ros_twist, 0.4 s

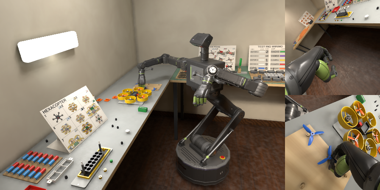R 355 -487 835, -17 -31 -93, 46 81 -36, 0, tips 17 35 105, 19 54 107, 6 43 72, -10 40 64, -21 39 58. L 399 397 1008, 0 0 -100, -94 -35 0, 7, tips 17 -31 106, 18 -63 108, 6 -43 74, -10 -41 66, -21 -39 60. Base. Camera 1157 1283 1590, -37 -84 -39, -90 43 -8

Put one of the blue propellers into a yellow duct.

right_twist: {linear: {x: -0.002, y: 0.002, z: 0.030}, angular: {x: 0.00, y: 0.00, z: 0.00}}
right_gripper: {position: 0.000}
right_thumb: {thumb_x: 0.003, thumb_y: 0.005, thumb_z: -0.001}
right_index: {index_x: 0.003, index_y: -0.002, index_z: -0.002}
right_middle: {middle_x: 0.000, middle_y: 0.000, middle_z: -0.011}
right_ring: {ring_x: 0.000, ring_y: 0.000, ring_z: -0.006}
right_little: {little_x: 0.002, little_y: 0.003, little_z: -0.005}
left_twist: {linear: {x: 0.000, y: 0.000, z: 0.000}, angular: {x: 0.00, y: 0.00, z: 0.00}}
left_gripper: {position: 0.008}
left_thumb: {thumb_x: 0.000, thumb_y: 0.000, thumb_z: 0.000}
left_index: {index_x: 0.000, index_y: 0.000, index_z: 0.000}
left_middle: {middle_x: 0.000, middle_y: 0.000, middle_z: 0.000}
left_ring: {ring_x: 0.000, ring_y: 0.000, ring_z: 0.000}
left_little: {little_x: 0.000, little_y: 0.000, little_z: 0.000}
cmd_vel: {linear: {x: 0.000, y: 0.000}, angular: {z: 0.000}}
